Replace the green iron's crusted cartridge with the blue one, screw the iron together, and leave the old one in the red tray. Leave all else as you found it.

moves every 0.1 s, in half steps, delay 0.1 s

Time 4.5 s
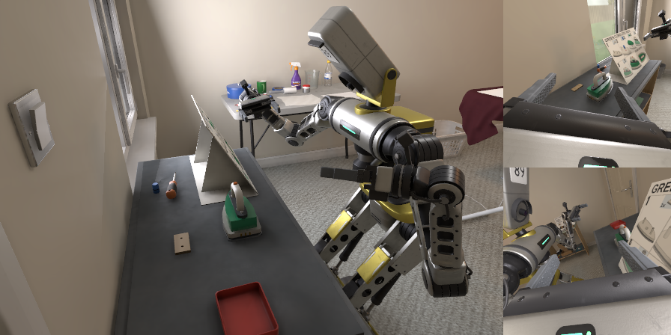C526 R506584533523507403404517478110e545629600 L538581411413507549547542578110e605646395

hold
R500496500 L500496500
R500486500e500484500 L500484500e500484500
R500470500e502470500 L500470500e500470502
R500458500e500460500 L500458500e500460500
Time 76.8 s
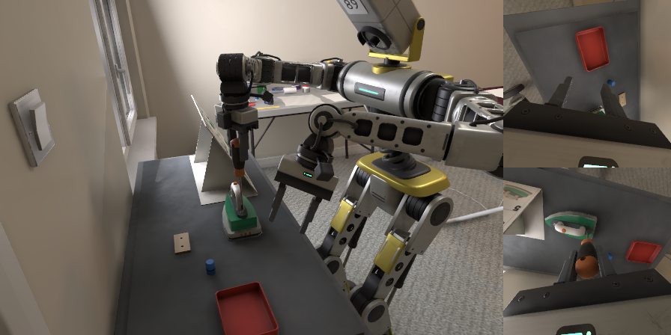C526 R487583440500600500545500411033e504542509 L512598386463591482409468525054e597552364

R501500498500606500500
R503498497500606500500e502488501
R501498498500608500500
R499498497499608502500
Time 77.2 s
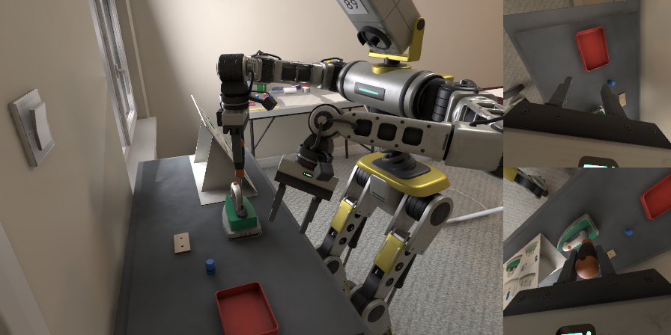C526 R488583440500600500467500406033e504540509 L512598386463591482409468525054e597552364

R499502497500606500500
R501500498500606500500
R501500498500608500500
R499498497500608500500
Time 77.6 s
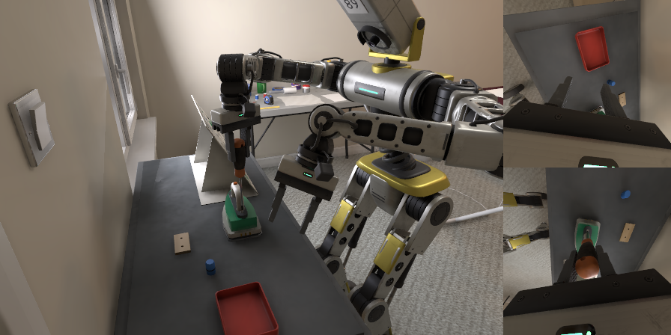C526 R488583439500600500413500450033e504540509 L512598386463591482409468525054e597552364

R498498499500606500500
R498500499500606500500
R497500501502608501500
R498500499502608501500
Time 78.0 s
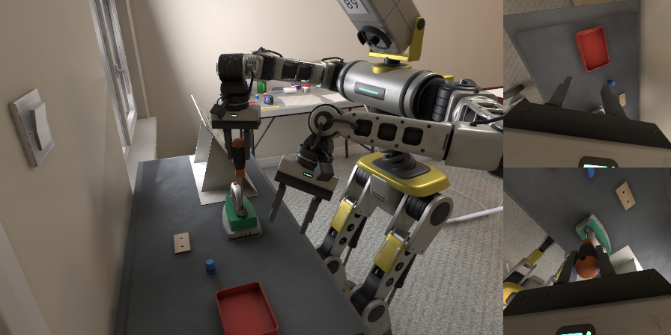C526 R487584439500600500408500538033e505538508 L512598386463591482409468525054e597552364

R498500499500606500500
R497500501500606500500
R497498503500608500500
R499498502500608500500
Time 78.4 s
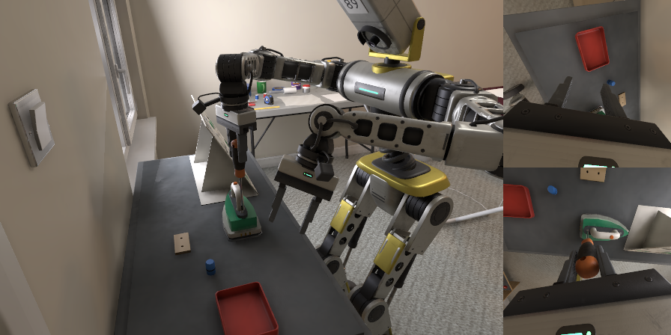C526 R487584439500600500464500593033e505537508 L512598386463591482409468525054e597552364

R499500502500608500500
R499500502500608500500
R499498502500600500500
R501498503500562500500
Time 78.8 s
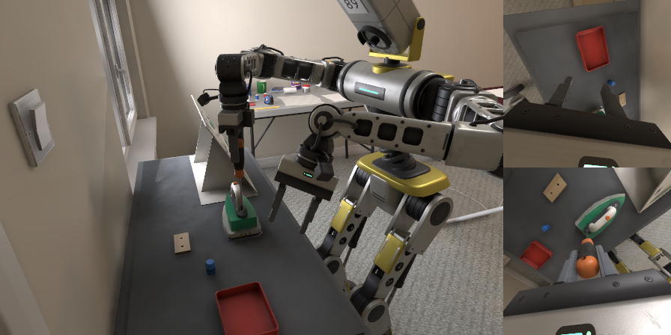C526 R486583439500600500544500590033e505536509 L512598386463591482409468525054e597552364

R502500501
hold
R500500500501500498500
hold
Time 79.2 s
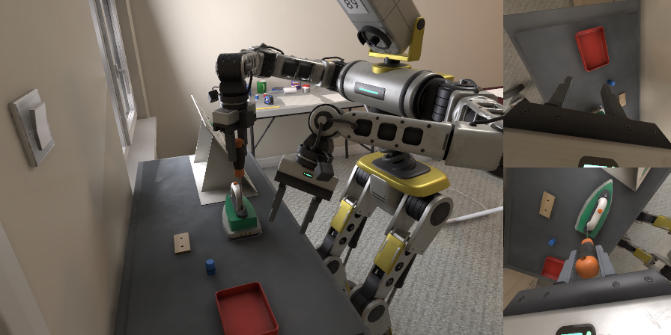C526 R487583439500600500559500581033e505536509 L512598386463591482409468525054e597552364

hold
R498502499
hold
R498508499
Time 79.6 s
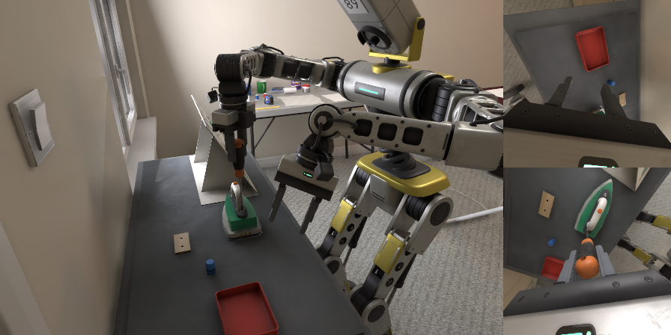C526 R486584439500600500559500581033e505536509 L512598386463591482409468525054e597552364

R500512500500494500500
R501508498500464500500
R501502498499430502500
R501502498500406500500
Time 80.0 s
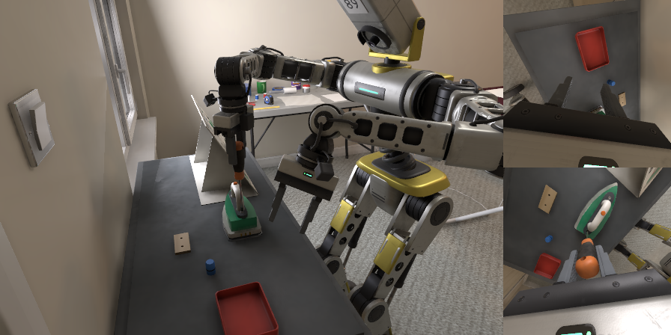C526 R486585439500600500535500594033e505537509 L512598386463591482409468525054e597552364

R501502498500394500500
R501502498500392500500
R501502498498390499500
R500502500498390499500
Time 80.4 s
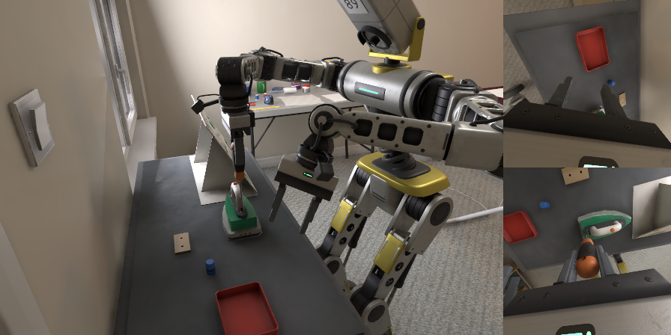C526 R487585439500600500456500590033e505539508 L512598386463591482409468525054e597552364

R500502500500390500500
R501502498500390500500
R502502501500392500500
R502502501500392500500
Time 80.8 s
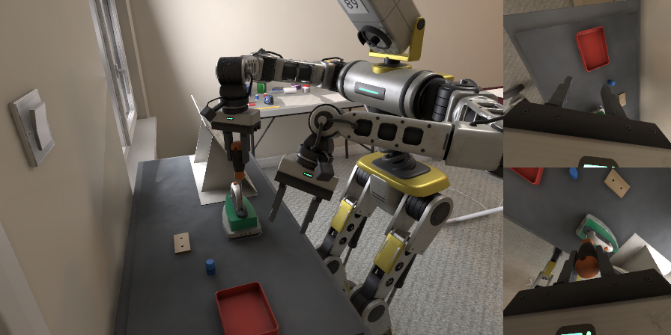C526 R487585439500600500404500528033e504540508 L512598386463591482409468525054e597552364

R502502501500390500500
R500502500500390500500
R499502502500390500500
R499502502498390499500
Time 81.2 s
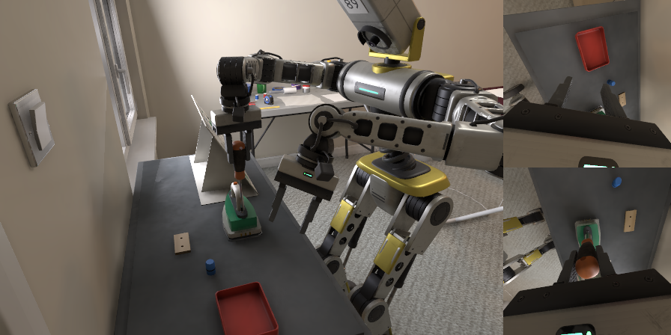C526 R487585439500600500415500448033e504541508 L512598386463591482409468525054e597552364

R499502502500390500500
R499502502500390500500
R499502502500390500500
R499502502500390500500
